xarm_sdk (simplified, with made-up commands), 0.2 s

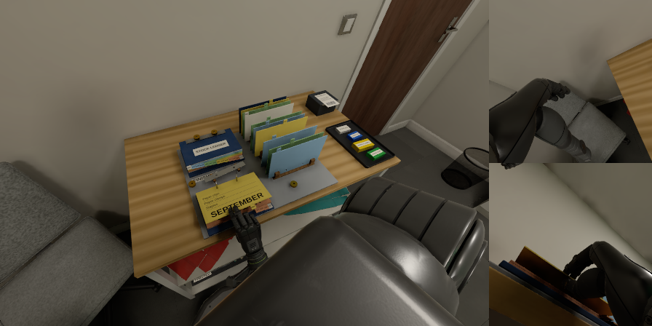R 307 -201 56, 97 -23 0, 1 3 100, 0, tips 15 41 124, 23 54 126, 6 53 126, -10 43 56, -22 42 51. L 524 174 441, 0 0 -100, -100 0 0, 96, tips 15 12 123, 21 -106 124, 4 -106 125, -13 -107 122, -28 -104 102. Base. Head -38 50. Camera 52 -47 663, 50 -40 -77, -62 -79 0
right.set_servo_cartesian([306.5, -200.8, 55.9, 90.3, 2.0, 76.6])
right.set_gripper_position(0)
right.move_thumb(15.0, 40.7, 124.5)
right.move_index(23.4, 53.6, 125.7)
right.move_middle(6.1, 53.3, 125.7)
right.move_ring(-9.9, 43.3, 55.9)
right.move_little(-21.9, 42.2, 50.7)
left.set_servo_cartesian([523.5, 174.1, 441.2, -180.0, -0.1, -90.0])
left.set_gripper_position(850)
left.move_thumb(15.1, 12.0, 123.1)
left.move_index(21.1, -105.7, 124.2)
left.move_middle(4.0, -106.2, 125.3)
left.move_ring(-12.5, -106.9, 121.5)
left.move_little(-28.1, -104.4, 102.2)
base.move(0.0, 0.0, 0.0)
head.move(-38.1, 50.0)

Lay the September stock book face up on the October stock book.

right.set_servo_cartesian([305.8, -200.3, 53.3, 94.6, 1.9, 76.8])
right.move_thumb(16.2, 59.8, 117.1)
right.move_index(21.1, 42.3, 120.9)
right.move_middle(5.2, 44.6, 120.5)
right.move_ring(-10.1, 42.7, 55.8)
right.move_little(-21.4, 41.8, 51.0)
left.set_servo_cartesian([523.5, 173.7, 441.3, -180.0, 0.0, -90.0])
base.move(0.0, -0.2, 0.0)
